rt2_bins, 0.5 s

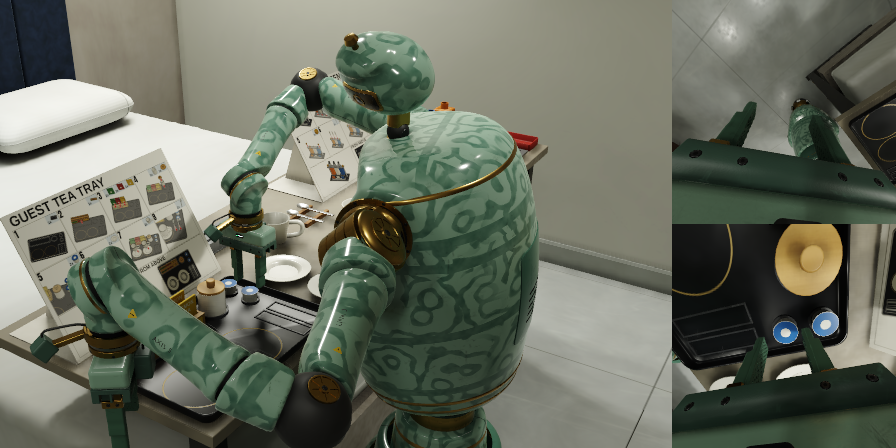R 431 -90 60, -1 0 -100, 97 -23 -1, 45. L 329 532 197, 0 0 -100, 38 -93 0, 70. Base. Camera -199 1261 903, 28 -85 -44, -95 -31 0

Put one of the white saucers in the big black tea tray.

0 103 113 142 138 174 182 203 128 128 128 128 128 128 93 128 128 128
